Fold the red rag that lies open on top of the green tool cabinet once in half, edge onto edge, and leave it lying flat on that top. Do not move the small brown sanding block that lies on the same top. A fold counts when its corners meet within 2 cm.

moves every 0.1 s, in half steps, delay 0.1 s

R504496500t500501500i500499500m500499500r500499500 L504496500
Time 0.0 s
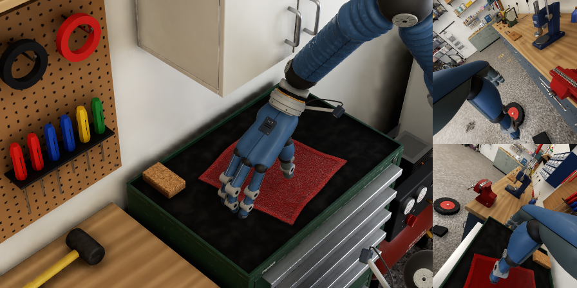C542 R530824570500600500429500430154t526483696i537667699m507668700r478668694e590672550 L554807415500600500571500570153t526517696i537333698m507332700r478331694e681699419

R503496496500504500500t500509502i500491501m500491500r500491500
R501496488500508500500t500511502i500488501m500488500r500488500
R498496479501514502500t500516501i500486501m500488500r500488500
R496496468501520502500i500488500m500488500r500488500
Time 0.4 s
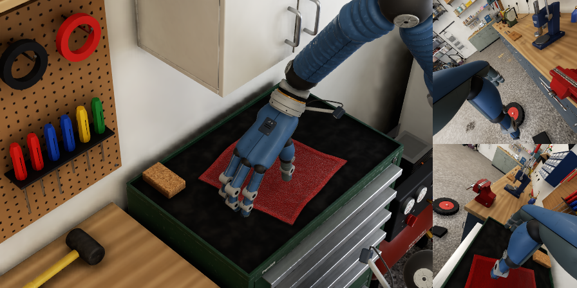C542 R530824569500600499427500431138t527492698i537656700m507658700r478658694e590672549 L554807415500600500571500570153t526517696i537333698m507332700r478331694e681699419

R495496462501524502500t500509500i500489500m500488500r500488500
R494496460501526502500t500511500i500489500m500488500r500488500
R495496462500524500500t500511500i500489500m500488500r500488500
R495496466498522501500t500510500i500489500m500488500r500488500
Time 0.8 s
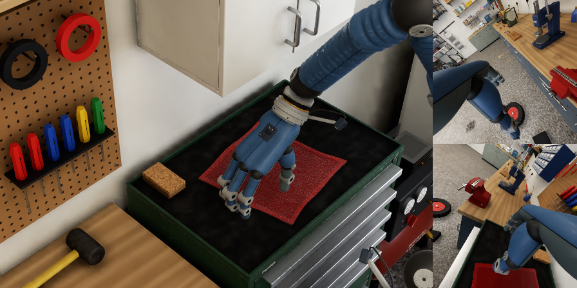C542 R528824564500600500419500441109t527507698i537641700m507643700r478643694e595672542 L554807415500600500571500570153t526517696i537333698m507332700r478331694e681699419

R496496472498518501500t500509500i500489500m500488500r500488500
R498496479499514503500t500509500i500488500m500488500r500488500
R501496486t500509500i500488500m500488500r500488500
Rt500509500i500488500m500488500r500488500
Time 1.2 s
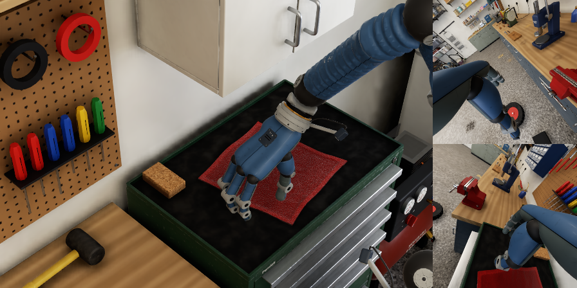C542 R527824560500600500414500449082t527519698i537626700m507627700r478627694e599673536 L554807415500600500571500570153t526517696i537333699m507332700r478331694e681699420

R503496496500502500500t500509500i500494500m500495500r500495500
Rt500510500i500496500m500495500r500495500
Rt500501500i500497500m500498500
Rt501510498i500491499m500494499
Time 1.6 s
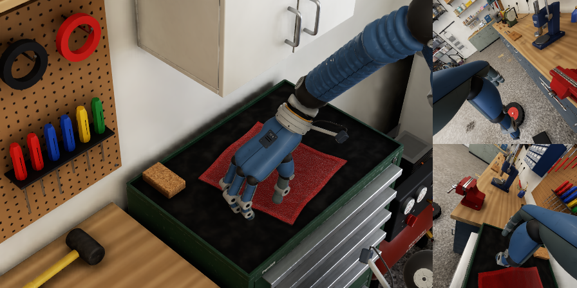C542 R527824559500600500413500450061t527530698i537617700m507618700r478618694e601673535 L554807415500600500571500570153t526517696i537333698m507332700r478331694e681699420

Rt500502500i500498500m500499500
R504496500t500511498i500496499m500497499
Rt499499500i500505500m500501500
R507494501i500504500
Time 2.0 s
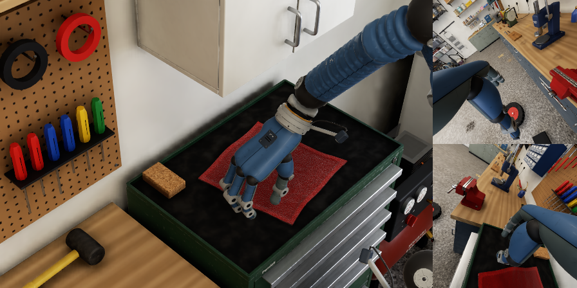C542 R527824559500600500413500450050t527537697i537611699m507615699r478617694e601673535 L554807415500600500571500570153t526517696i537333698m507332700r478331694e681699419

R507492501t500496501
hold
hold
R504496500
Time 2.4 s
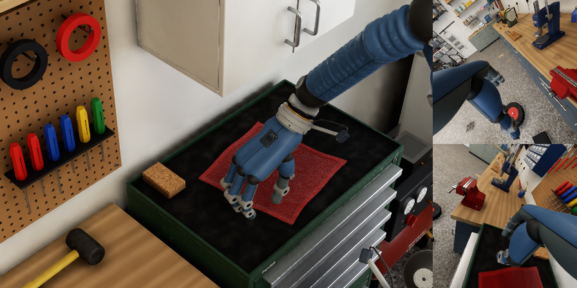C542 R528823559500600500413500450056t527534698i537616699m507615699r478617694e601673535 L554807415500600500571500570153t526517696i537333699m507332700r478331694e681699419

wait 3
R503490501 L504492500
R503482501e493494492 L504482500e490498499
R503470501e493482492 L504470500e490486499
R504456500e491468491 L503456501e488472499
R504446500e492456493 L503446501e488462499
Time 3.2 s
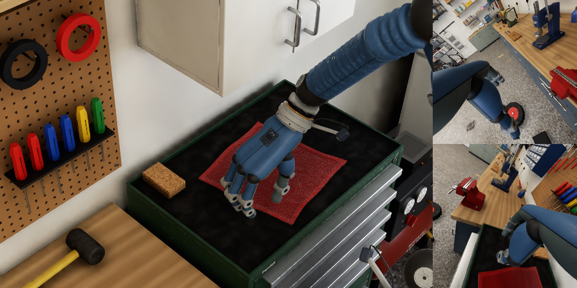C542 R528822559500600500413500450056t527534698i537616699m507616699r478617694e602671535 L554806415500600500571500570153t526517696i537333699m507332700r478331694e682698419

R504436500e495448496 L503438501e488456499
R503426501e502440499 L504428500e491450500
R503426501e503440501 L504426500e493450499
R503428501e500442500 L504428500e493452499
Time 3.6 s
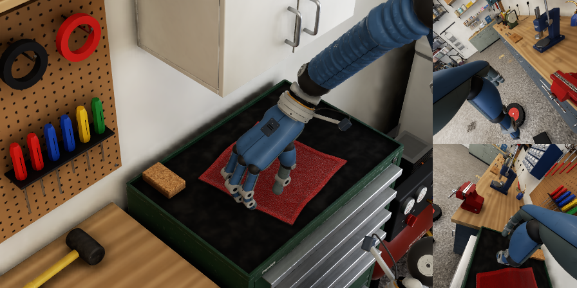C542 R528813559500600500413500450056t527534698i537616699m507616699r478617694e602663535 L554797415500600500571500570153t526517696i537333698m507332700r478331694e681690420

R504434500e496446497 L504434500e490454499
R503440501e491448496 L503440501e487456498
R503440501e491448496 L503440501e488456499
R503442501e490450494 L503442501e488456499
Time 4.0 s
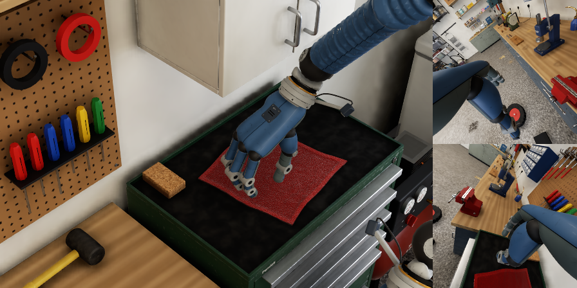C542 R528803559500600500413500450056t527534698i537616699m507616699r478617694e603653535 L554787415500600500571500571153t526517696i537333698m507332700r478331694e682681420

R504438500e494448497 L505438502e490454499
R504438500e493448495 L505438502e490454499
R504434500e494446497 L505436502e490454499
R504436500e491448496 L504438500e488454499
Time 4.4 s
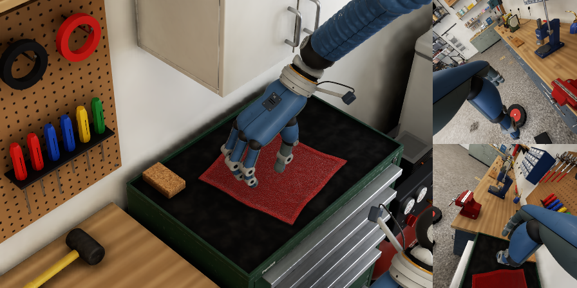C542 R528795559500600500413500450056t527534698i537616699m507616699r478617694e603645535 L554778415500600500571500570153t526517696i537333699m507332700r478331694e682672420

R503436501e493446495 L504436500e488454499
R503438501e491448496 L504438500e488456499
R503440501e490450494 L504440500e487456498
R504438500e491448496 L504438500e487456498
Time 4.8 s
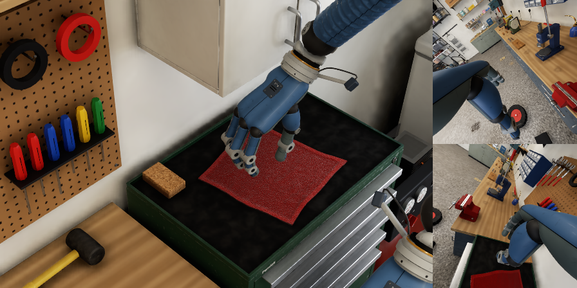C542 R528786559500600500413500450056t527534698i537616699m507616699r478617694e603636535 L554769415500600500571500570153t526517696i537333698m507332700r478331694e682663420

R504436500e491446496 L504438500e488454499
R504436500e491446496 L504436500e488454499
R504436500e491446496 L504436500e488454499
R504436500e493446495 L504436500e488454499
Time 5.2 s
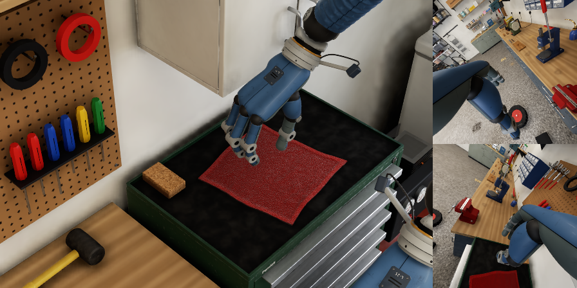C542 R528777559500600500413500450056t527534698i537616699m507616699r478617694e603627535 L554760415500600500571500570153t526517696i537333698m507332700r478331694e682654420

R503438501e490448494 L504438500e488454499
R503436501e491448496 L504436500e488454499
R504436503e491448496 L505436502e488454499
R505436502e491446496 L504436503e488456499
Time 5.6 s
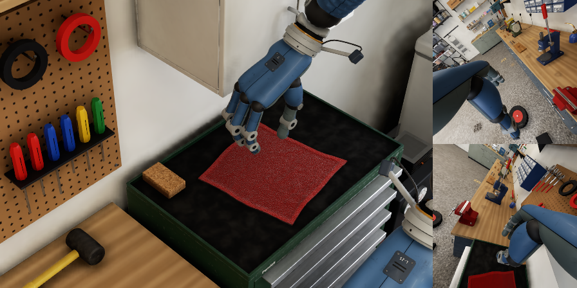C542 R527768559500600500413500450056t527534698i537616699m507616699r478617694e603618535 L554751415500600500571500570153t526517696i537333698m507332700r478331694e682645420

R505438502e490448494 L505438502e487456498
R504444500e485452492 L504444500e486458499
R504454500e479460491 L504454500e483462498
R504464500e482470492 L504466500e484474500
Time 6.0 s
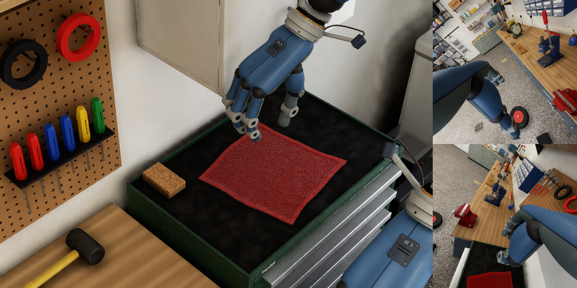C542 R528759559500600500413500450056t527534698i537616699m507616699r478617694e603609535 L554742415500600500571500570153t526517696i537333699m507332700r478331694e682636419

L504478500
hold
hold
hold
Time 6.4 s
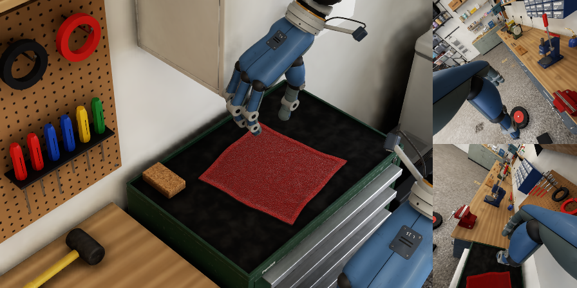C542 R527755559500600500413500450056t527534698i537616699m507616699r478617694e601604534 L554739415500600500571500570153t526517696i537333698m507332700r478331694e681631420

R496496493498506501500
R484500483498514501500
R470508473499524503500
R458514464501532502500
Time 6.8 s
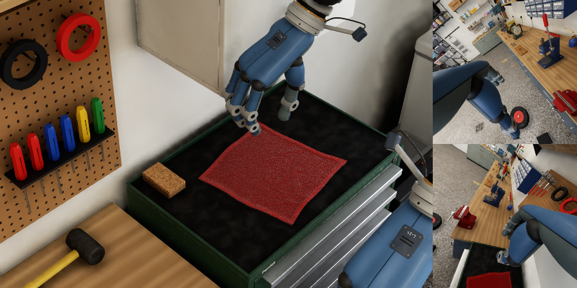C542 R527755558500600499412500452056t527534698i537616699m507616699r478617694e602604534 L554738415500600500571500570153t526517696i537333699m507332700r478331694e682630419

R449520457501540502500
R445524452499546503500
R442530452500548504500e503544442
R441536454500550504500e496546446
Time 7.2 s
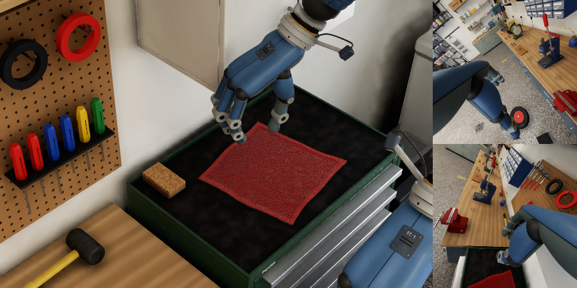C542 R519758552500600500405500470056t527534698i537616699m507616699r478617694e603609526 L554738415500600500571500570153t526517696i537333698m507332700r478331694e682630420

R443544458500550504500e491556441
R445550461500550504500e486570432
R446558468501550506500e483584425
R448568471501550506500e478596421
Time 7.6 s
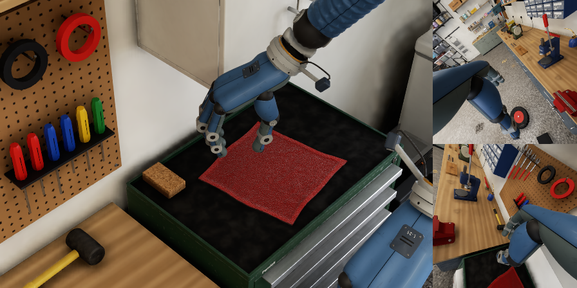C542 R510765546500600500400500496056t527534698i537616699m507616699r478617694e603615519 L554738415500600500571500570153t526517696i537333698m507332700r478331694e682630420

R452582478501550506500
R455596488501550506500
R462610500501548506500
R468622513502544508500 L504496503
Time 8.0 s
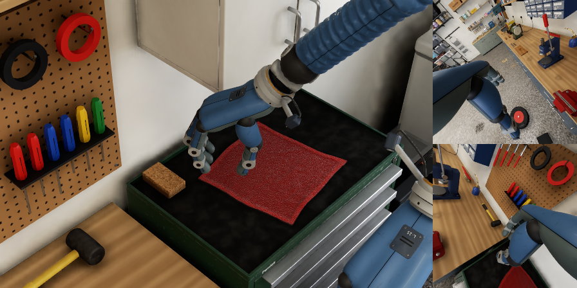C542 R501777542499600501403499522056t527534698i537616699m507616699r478617694e599627509 L554738415500600500571500571153t526517696i537333699m507332700r478331694e682630420

R477628524502538508500
R486628533502532508500
R496618539501526506500
R501606540501520506500
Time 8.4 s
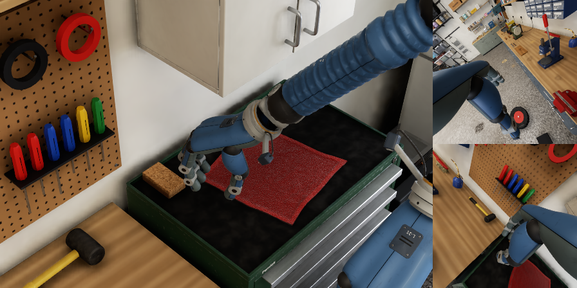C542 R496796545497600502410497543056t527534698i537616699m507616699r478617694e593648500 L554738415500600500571500570153t526517696i537333699m507332700r478331694e682630420

R505588538500514504500
R507574535502510504500
R506558528502508504500
R508544523
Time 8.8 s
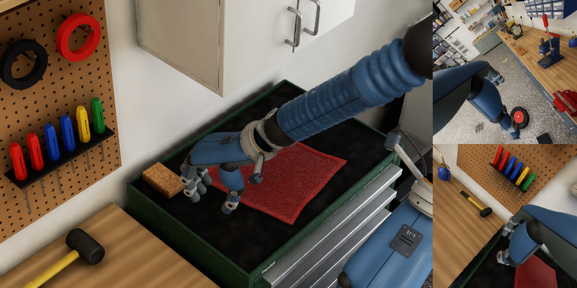C542 R496811550496600502414496551056t527534698i537616699m507616699r478617694e589664496 L554738415500600500571500570153t526517696i537333699m507332700r478331694e682630420

R507528517
hold
hold
hold
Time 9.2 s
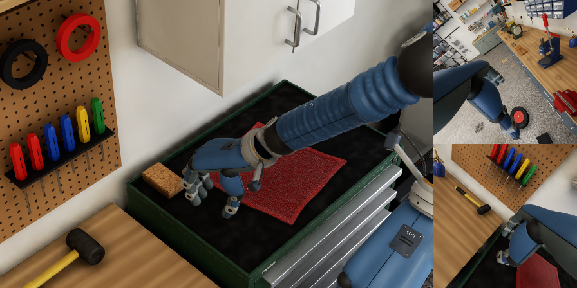C542 R496818553495600503416495553056t527534698i537616699m507616699r478617694e588671495 L554738415500600500571500570153t526517696i537333698m507332700r478331694e682630420

hold
R504500512502494504500
R503506526503488505500e503550489
R503514548505480509500
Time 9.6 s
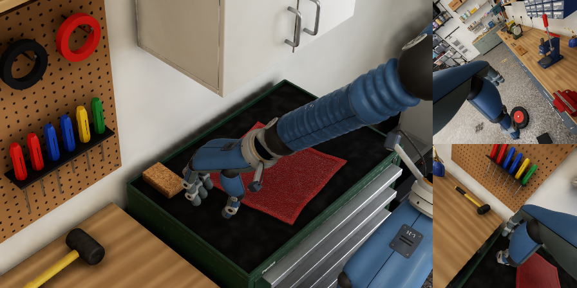C542 R496818554495600503415494553056t527534698i537616699m507616699r478617694e588672494 L554738415500600500571500570153t526517696i537333698m507332700r478331694e682630420

R503520564504472512500
R503528582505466513500e486620499
R503532594504460516500e464622517
R502536606505458518500e443624538
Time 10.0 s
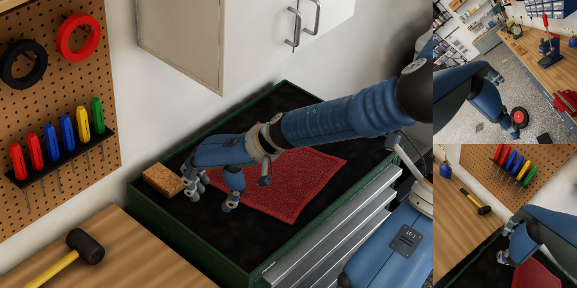C542 R496821562490599504410489541056t527534698i537616699m507616699r478617694e589685492 L554738415500600500571500570153t526517696i537333699m507332700r478331694e682630420

R502536613505456518500e432632555
R500538618504456516500e427642571
R499540621503456514500
R500544623501456511500
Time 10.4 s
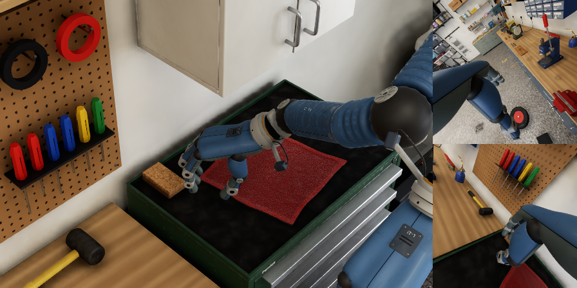C542 R495827577481598504404481519056t527534698i537616699m507616699r478617694e580704499 L554738415500600500571500570153t526517696i537333699m507332700r478331694e682630420

R499544621499458507500
R498542615499462503500e430620619
R499540603499468498500e441600614
R497534588501476493500e455576597
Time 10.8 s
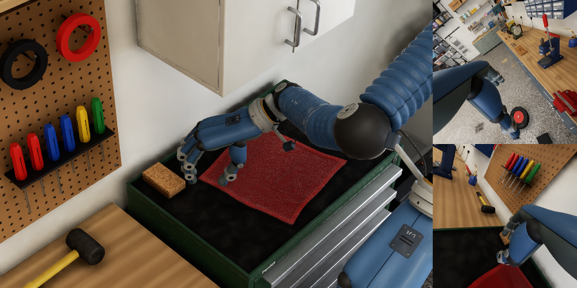C542 R494834594477597499403477496056t527534698i537616699m507616699r478617694e568725515 L554738415500600500571500570153t526517696i537333698m507332700r478331694e682630420

R497530570501484488500e465552578
R498522551502490487500e475528554 L505496497
R498514535502496487500
R501506520
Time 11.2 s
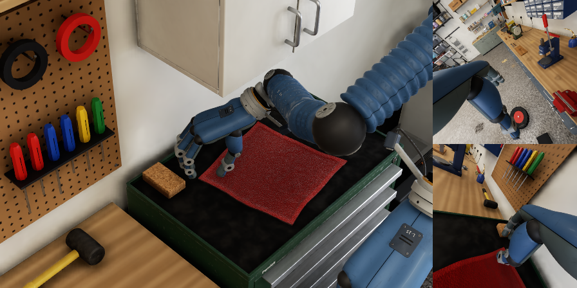C542 R493840606482598497403482484056t527534698i537616699m507616699r478617694e562735528 L554738416500600500571500570153t526517696i537333698m507332700r478331694e682630419

R503500510503500496500
R503498505
hold
hold
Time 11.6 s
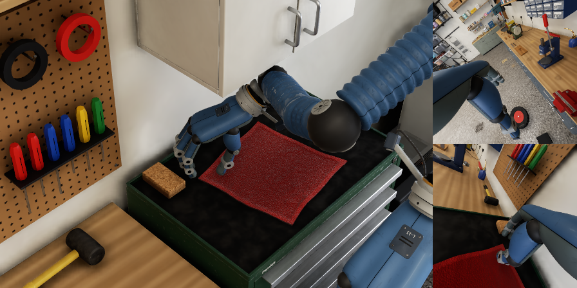C542 R493841609486599497402486484056t527534698i537616699m507616699r478617694e560735531 L554738415500600500571500570153t526517696i537333699m507332700r478331694e682630419

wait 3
R502496499
hold
hold
Re507510496
Re520530494
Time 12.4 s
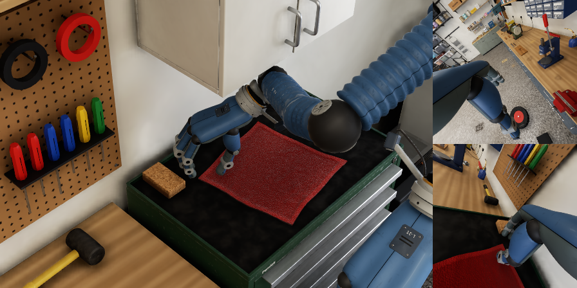C542 R493841609486599498402486484056t527534698i537616699m507616699r478617694e560735531 L554738415500600500571500570153t526517696i537333699m507332700r478331694e682630419

Re534548491
Re540556490
hold
hold
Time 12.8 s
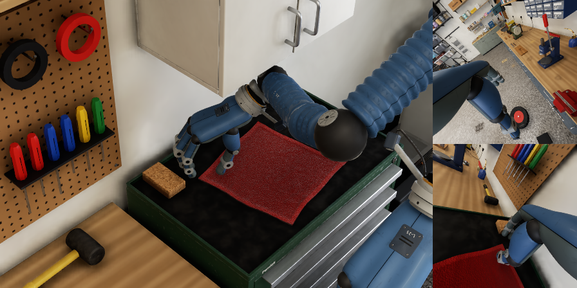C542 R493841609486599498402486484056t527534698i537616699m507616699r478617694e564741530 L554738415500600500571500570153t526517696i537333698m507332700r478331694e682630419

hold
hold
hold
R502498499499500498500
R503502501500500496500
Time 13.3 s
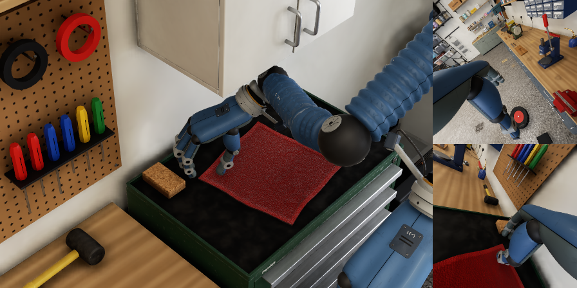C542 R493841609486599498402486484056t527534698i537616699m507616699r478617694e566744529 L554738415500600500571500570153t526517696i537333698m507332700r478331694e682630419

R499506503501500490500e496498505
R499508503502502487500
R497510504503502485500
R497510504503502485500
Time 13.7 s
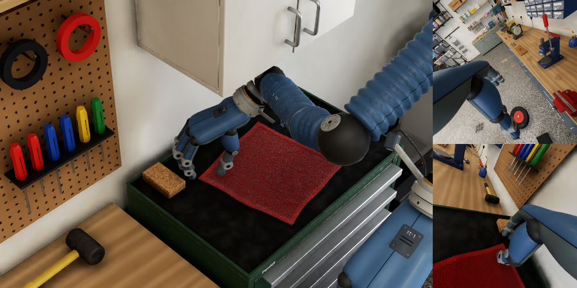C542 R493843609490599498402490484056t527534698i537616699m507616699r478617694e566743530 L554738415500600500571500570153t526517696i537333699m507332700r478331694e682630419

R497510504503500485500
R500510504
R502510504
R505512502501500497500
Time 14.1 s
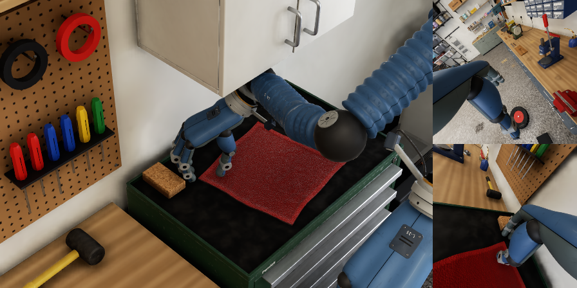C542 R492845610499600499401499484056t527534698i537616699m507616699r478617694e564742531 L554738415500600500571500570153t526517696i537333699m507332700r478331694e682630419

R505512502
R504512500
R502494499
R502494499t499499500
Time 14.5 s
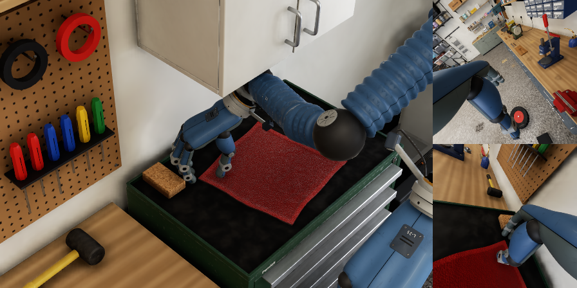C542 R493846610500600499401500484055t527535698i537616699m507616699r478617694e564742532 L554738415500600500571500570153t526517696i537333699m507332700r478331694e682630419

hold
R504496500t499499500
hold
hold
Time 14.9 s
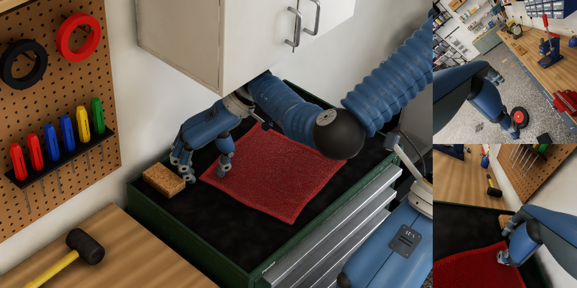C542 R492846610500600500401500484056t526534698i537616699m507616699r478617694e563741531 L554738415500600500571500570153t526517696i537333698m507332700r478331694e682630419

R507496501t500504500i500496500m500496500r500495500
R510496501501500502500
R513496502t500504500i500496500m500496500r500495500
R513496502t500504500i500496500m500496500r500495500
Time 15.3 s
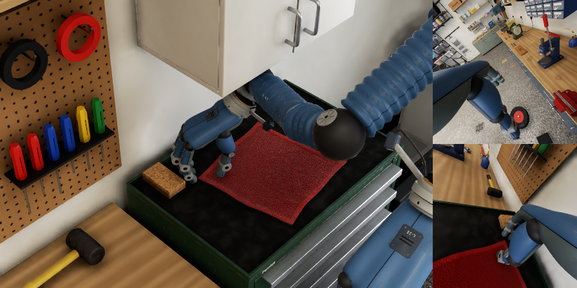C542 R493846610500600500401500484050t526536698i537613699m507613699r478613694e564742531 L554738415500600500571500570153t526517696i537333699m507332700r478331694e682630419

R513498502i500496500m500496500r500495500
R513498502t500503500i500496500m500496500r500495500
R513498502t500503500i500496500m500496500r500495500
R513496502t500503500i500496500m500496500r500495500
